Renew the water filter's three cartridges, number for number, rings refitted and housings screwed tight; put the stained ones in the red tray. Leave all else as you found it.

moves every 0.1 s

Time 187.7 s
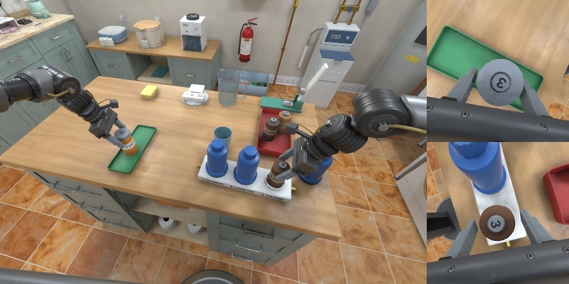C549 R556630335460591514533500594072e636551297 L413640376543590501504499400068e378549316 E505549

R500532499 L500522500
R500521499 L500513499
R501509499501500500472 L500506499500500500476
L500500500
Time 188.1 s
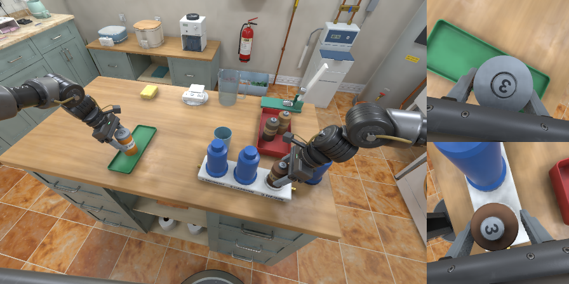C549 R556637335460591515533500594072e636557297 L413645376543590501504499400062e379553317 E505549

hold
hold
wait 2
L500499500
R500491500 L500489500
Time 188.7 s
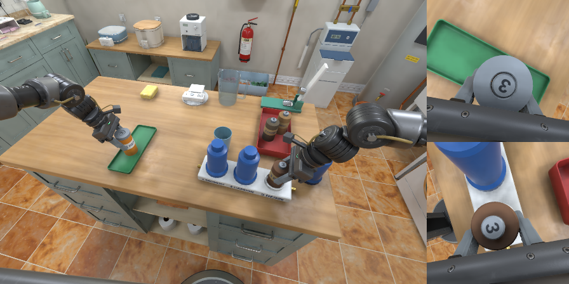C549 R556637335460591515533499594054e636557297 L413645376543590501504499400054e380553317 E505549

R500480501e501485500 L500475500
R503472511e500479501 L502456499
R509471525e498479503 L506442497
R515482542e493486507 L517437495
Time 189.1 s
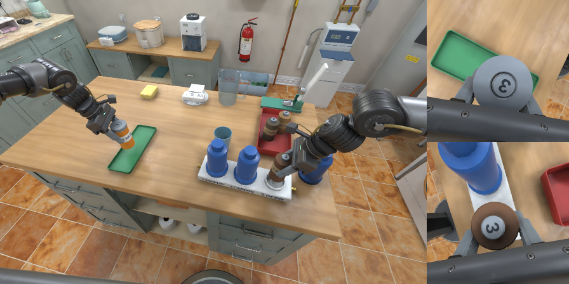C548 R558628339460591514533500594054e636551297 L414631376543590502505500400054e377545315 E505549

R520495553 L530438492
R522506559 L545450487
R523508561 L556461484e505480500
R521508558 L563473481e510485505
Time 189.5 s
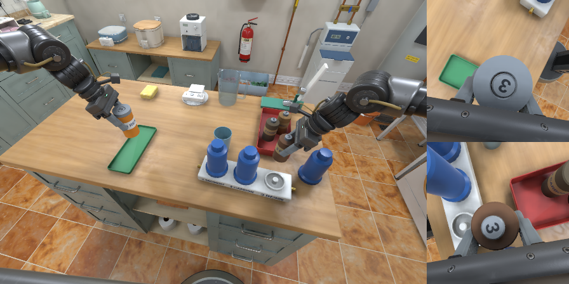C549 R565629360460591514533500594054e630550303 L428611372542591502505500400054e376535313 E505549

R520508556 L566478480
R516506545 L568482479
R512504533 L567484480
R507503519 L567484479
